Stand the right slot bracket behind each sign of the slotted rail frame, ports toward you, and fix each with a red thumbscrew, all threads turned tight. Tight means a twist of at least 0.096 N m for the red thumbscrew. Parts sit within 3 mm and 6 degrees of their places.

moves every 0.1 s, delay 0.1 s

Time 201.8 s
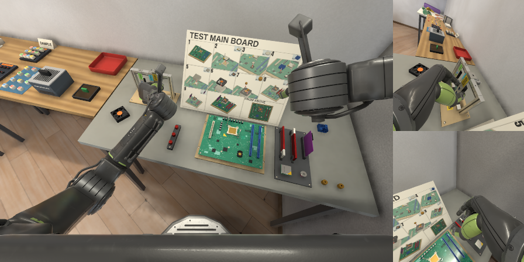C556 R562579330490582556597496523019t515523625i515570625m506544574r490540566l479539560e612521282 L464620386524549584597496474003t515467624i516442625m507455563r490457556l478458551e433615280 E500556

L502509508
L501503505
L500500502
L499499500
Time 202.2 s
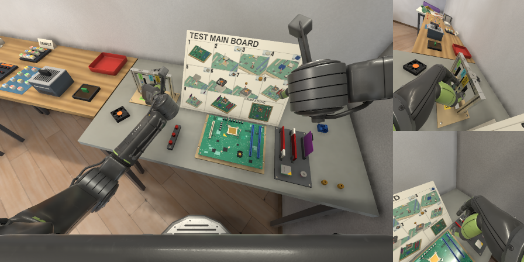C556 R562579330490583556597496523019t515523625i515570625m506544574r490540566l479539560e612521282 L465623389524550583597496474003t515467624i516442625m507455563r490457556l478458551e435615282 E500556

hold
hold
Lt502487496
hold
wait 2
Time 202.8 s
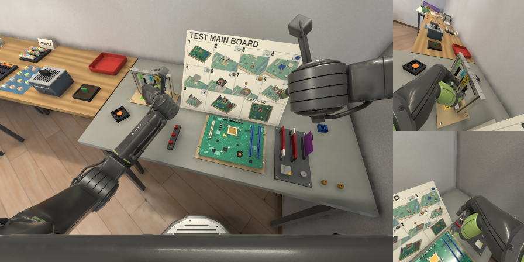C556 R562579330490582556597496523019t515523625i515570625m506544574r490540566l479539560e612521282 L465623389524550583597496474003t516467624i516442625m507455563r490457556l478458551e435615282 E500556

hold
L498499499
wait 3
L499499499500500501500
L500499500
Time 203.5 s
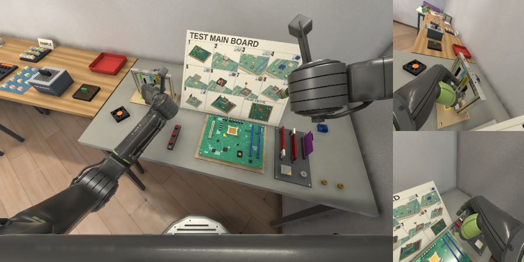C556 R562579330490582556597496523019t515523625i515570625m506544574r490540566l479539560e612521282 L464623389524550583597496474003t516467624i516442625m507455563r490457556l478458551e435615281 E500556

L501498502501500501500
L501498503
L501499504501500501500
L501499504502501502500
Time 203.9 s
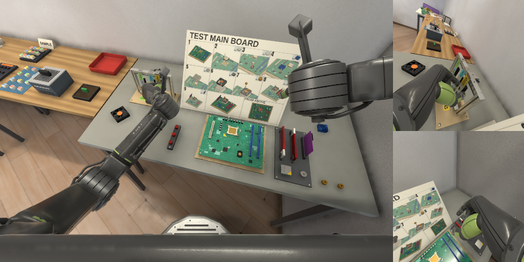C556 R562579330490582556597496523019t515523625i515570625m506544574r490540566l479539560e612521282 L465623390523549584597498474003t516467624i516442625m507455563r490457556l478458551e436614283 E500556

L502500503502501502500
L501501503502500502500
L501502503502500502500
L500503502
